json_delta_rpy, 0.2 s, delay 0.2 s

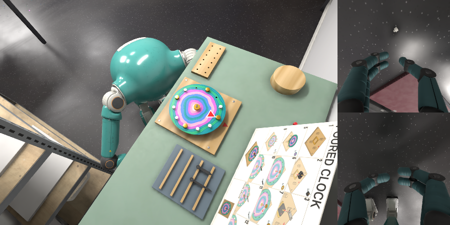R 451 -135 229, 1 1 -100, 0 -100 -1, 15, tips 0 -17 130, 12 16 131, -12 15 131. L 404 514 110, -2 3 -100, -42 -91 -2, 22, tips 0 20 146, 12 -19 146, -12 -19 146. Base. Camera 777 -152 1594, -41 13 -90, 49 87 -10

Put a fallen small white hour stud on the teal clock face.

{"left": {"position": {"x": 13.9, "y": -9.3, "z": -16.7}, "rotation": {"roll": 0.5, "pitch": 1.7, "yaw": -19.7}, "grip": 0.17}}
